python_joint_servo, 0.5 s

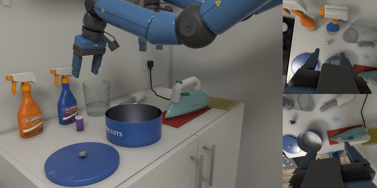R joints -21 58 53 0 -112 21, 675 11 1153, 0 0 -100, 0 -100 0, 94. L joints 5 46 63 2 -87 -5, 761 266 1083, 37 0 -93, 0 -100 0, 68. Torso joints 787. Camera 104 740 1217, 63 -73 -26, -76 -65 -1
right.servo_j([-0.364, 1.020, 0.933, 0.001, -1.955, 0.364])
right.gripper.move(0.094)
left.servo_j([0.084, 0.801, 1.092, 0.030, -1.512, -0.080])
left.gripper.move(0.068)
torso.move(0.787)

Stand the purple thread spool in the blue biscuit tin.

right.servo_j([-0.362, 1.022, 0.933, 0.000, -1.955, 0.362])
left.servo_j([0.112, 0.818, 0.956, 0.049, -1.305, -0.116])
left.gripper.move(0.065)
